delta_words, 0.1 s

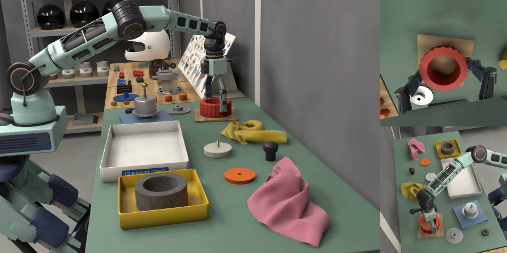R 77 440 1565, -1 100 0, 36 0 -93, 119. Base. Camera 480, -1 31 95, 100 4 0

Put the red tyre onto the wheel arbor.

R up 19 ccw 1 close 10 B500500500
